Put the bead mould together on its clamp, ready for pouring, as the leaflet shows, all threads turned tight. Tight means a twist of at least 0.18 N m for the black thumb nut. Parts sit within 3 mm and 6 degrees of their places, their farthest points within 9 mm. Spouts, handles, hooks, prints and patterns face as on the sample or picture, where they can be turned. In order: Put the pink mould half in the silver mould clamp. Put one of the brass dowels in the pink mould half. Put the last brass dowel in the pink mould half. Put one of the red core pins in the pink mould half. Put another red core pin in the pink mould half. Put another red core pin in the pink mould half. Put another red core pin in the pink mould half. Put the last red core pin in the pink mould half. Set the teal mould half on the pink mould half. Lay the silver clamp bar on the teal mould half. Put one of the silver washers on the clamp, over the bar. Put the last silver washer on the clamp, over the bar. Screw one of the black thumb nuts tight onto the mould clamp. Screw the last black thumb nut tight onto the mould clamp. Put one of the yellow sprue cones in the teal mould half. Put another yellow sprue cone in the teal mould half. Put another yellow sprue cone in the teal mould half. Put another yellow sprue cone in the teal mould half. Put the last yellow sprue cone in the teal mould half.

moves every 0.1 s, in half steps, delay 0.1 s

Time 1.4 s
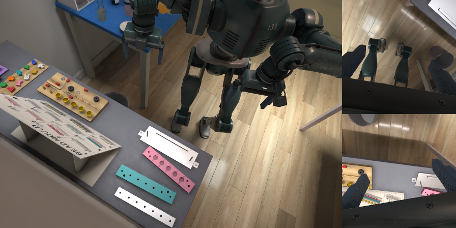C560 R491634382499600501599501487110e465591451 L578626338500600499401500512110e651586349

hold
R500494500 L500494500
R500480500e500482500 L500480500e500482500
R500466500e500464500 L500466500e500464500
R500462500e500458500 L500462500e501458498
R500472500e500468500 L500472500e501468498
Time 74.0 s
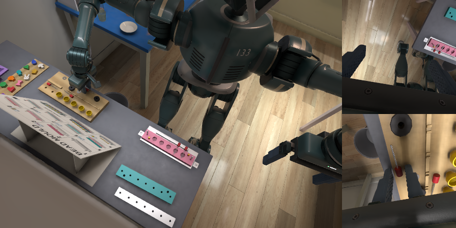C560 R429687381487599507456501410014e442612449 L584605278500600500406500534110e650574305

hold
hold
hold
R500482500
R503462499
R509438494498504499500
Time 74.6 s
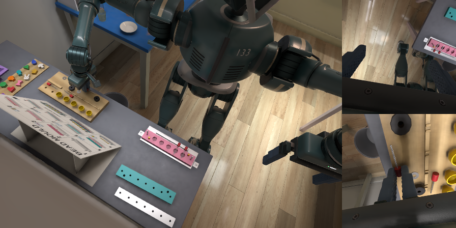C560 R429684381487599507456501410010e442612450 L584605278500600499406500534110e650574305

R522426488498510499500e502506501
R549442472500524500500e485508476
R577470454500536500500
R592490445500544500500
R597500446501546498500
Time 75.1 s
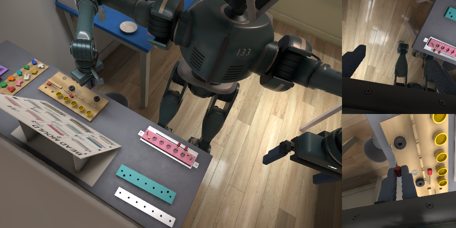C560 R443672373488599509436500423010e437612441 L584605278500600499406500534110e650574305

R598500444501546498500
R596500443500546500500
R598500444498548499500
R598500444498548499500
R598500444498548499500e491480370
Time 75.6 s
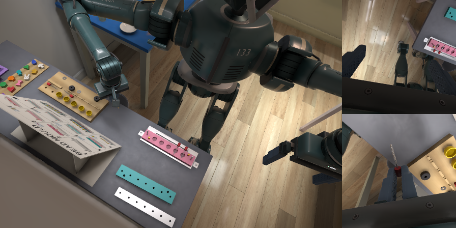C560 R469672359493599513411500455010e428606411 L584605278500600499406500534110e650574305

R596500443498548499500e505480366
R596500443498548499500e514480371
R598500444499548497500
R598500444501548498500
R598500444500546500500
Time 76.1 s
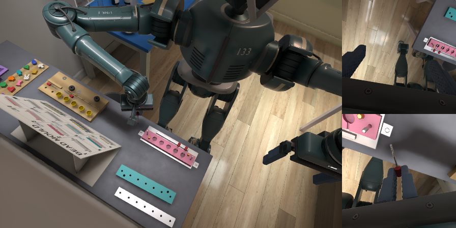C560 R494672345499599515400500496010e432602377 L584605278500600499406500534110e650574305

R598498444498546499500
R597500446498546499500e556498405
R595500445500548500500
R592504445500546500500
R573528457498536499500
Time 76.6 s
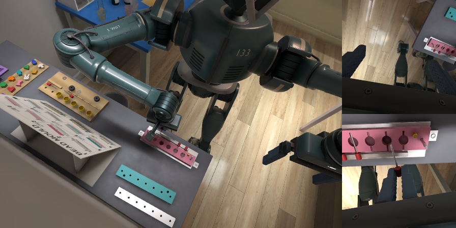C560 R519672330504599513407499537010e448603351 L584605278500600500406500534110e650575305

R550552470498526499500
R524556485
R509542494500504500500
R500524500
hold
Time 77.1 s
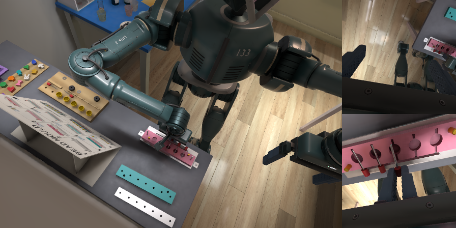C560 R526683326506599513412499547010e454609345 L584605278500600499406500534110e649575305

hold
hold
R498508499
R497516501
R497520501500502500500
R498516499
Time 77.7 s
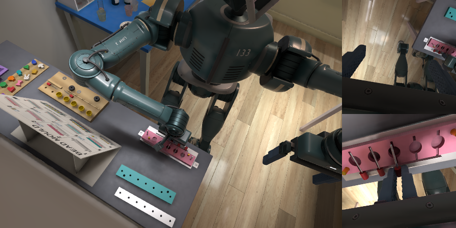C560 R525685326506599512412500547010e454611345 L584605278500600500406500534110e650575305

R500508500
hold
hold
R500500500
R500500500500500500509
hold
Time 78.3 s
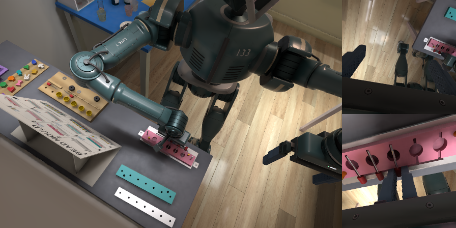C560 R525687326506599512412500548010e454611345 L584605278500600499406500534110e650575305

hold
hold
hold
hold
R500484500
R497464501
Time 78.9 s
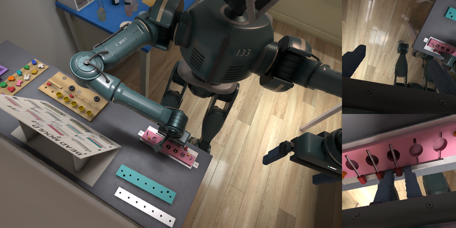C560 R525686326506599512412500548019e454611346 L584605278500600499406500534110e650575305

R488438504
R474426512498500499506
R444444524497502501500e449460553
R416476534e434474577
R400496541499502502500
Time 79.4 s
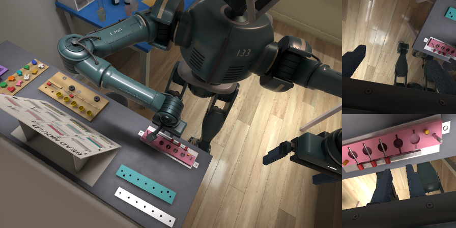C560 R514673331506599511413500549025e444602356 L584605278500600500406500534110e650575305

R398500541498502503500
R396500543498504503500
R398500541498504503500
R398502541498504503500
R396502543498502503500e472504622
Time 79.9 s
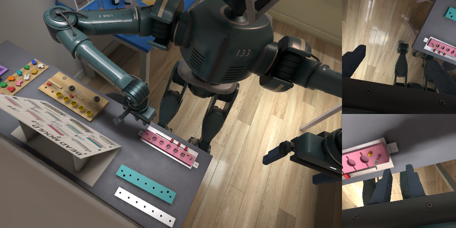C560 R488673341505600508414500552025e430604386 L584605278500600500406500534110e649575305

R396500543498502503500e481504626
R398500541496504502500e492508623
R398500541498504503500
R396498543498504503500
R396500543498504503500
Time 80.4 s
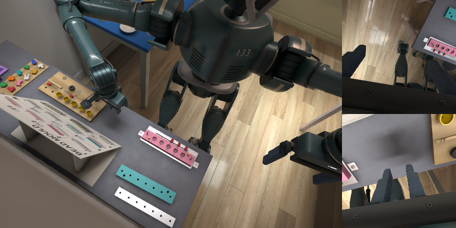C560 R461673352503600505416500554025e428606417 L584605278500600499406500534110e650575305

R398500541498504503500
R399502542498502503500
R399500542497502505500
R399500542497504505500
R399500542498504503500
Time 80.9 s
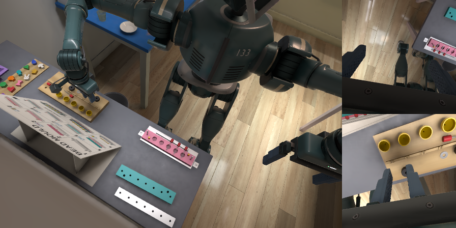C560 R435673363501600502418499557025e434610436 L584605278500600500406500534110e650575305

R404506538496504502500
R416512534e514510523
R445522522
R475526510
R493520503
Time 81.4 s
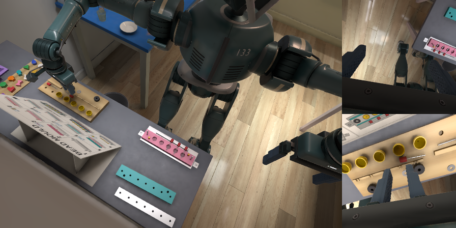C560 R417677370501600501419500558025e437612441 L584604278500600499406500534110e650575305

hold
hold
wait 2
R497510501499502502500
R493520503
R492530505
